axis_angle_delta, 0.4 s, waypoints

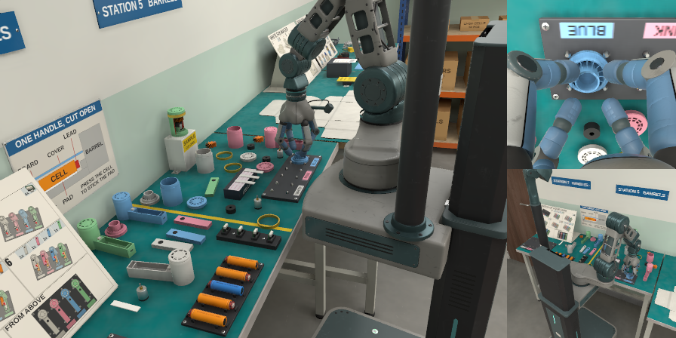R 361 -201 55, 0 0 -100, 55 83 0, 40, tips 0 -29 157, 29 0 157, 0 30 157, -29 0 157. Base. Camera -200 849 592, 51 -73 -45, -84 -54 -8

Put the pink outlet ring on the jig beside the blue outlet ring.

position: 6.6 14.1 4.1; rotation: -0.17 -0.03 -0.98 1.8; gripper: 4.0; thumb: 0.0 0.0 -0.1; index: 0.0 0.0 0.0; middle: 0.0 0.0 0.0; ring: -0.1 0.0 -0.1
base: 0.0 0.0 0.0
